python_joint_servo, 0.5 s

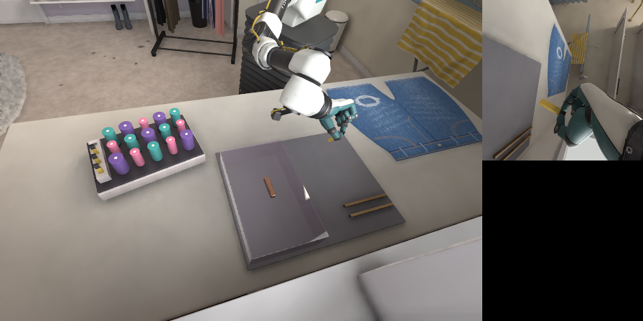R joints 45 62 64 108 -95 -130, 538 -522 172, 75 17 -64, -23 97 0, 2, tips 19 34 107, 18 56 108, 6 45 62, -10 43 56, -22 42 51. Torso joints 226. Base. Camera 592 -1052 621, -35 46 -82, 72 69 8
arm.servo_j([0.794, 1.083, 1.117, 1.889, -1.657, -2.276])
arm.gripper.move(0.002)
arm.move_thumb(0.019, 0.034, 0.107)
arm.move_index(0.018, 0.056, 0.108)
arm.move_middle(0.006, 0.045, 0.062)
arm.move_ring(-0.010, 0.043, 0.056)
arm.move_little(-0.022, 0.042, 0.051)
torso.move(0.226)
base.move(0.000, 0.000, 0.000)

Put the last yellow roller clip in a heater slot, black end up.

arm.servo_j([0.796, 1.084, 1.114, 1.888, -1.662, -2.277])
arm.gripper.move(0.000)
arm.move_thumb(0.020, 0.040, 0.104)
arm.move_index(0.019, 0.051, 0.105)
arm.move_ring(-0.011, 0.042, 0.056)
arm.move_little(-0.021, 0.042, 0.051)
base.move(-0.025, -0.054, -0.089)
